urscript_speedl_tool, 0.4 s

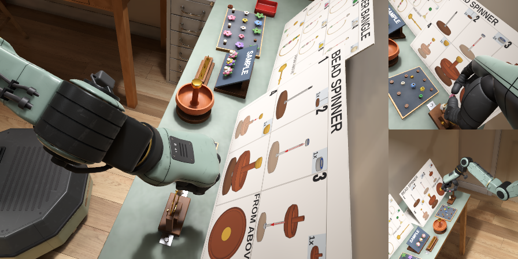R 16 475 254, -4 99 12, 99 2 15, 1, tips 22 42 129, 25 69 131, 8 54 76, -14 51 67. Camera 598, 6 80 60, 100 -8 0

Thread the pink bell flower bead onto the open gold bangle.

speedl(in_tool([-0.008, 0.000, 0.018, 0.01, -0.01, -0.03]), a=5)
rq_move(255)
set_thumb([0.000, 0.000, 0.000])
set_index([0.000, 0.000, 0.000])
set_middle([0.000, 0.000, 0.000])
set_ring([0.000, 0.000, 0.000])
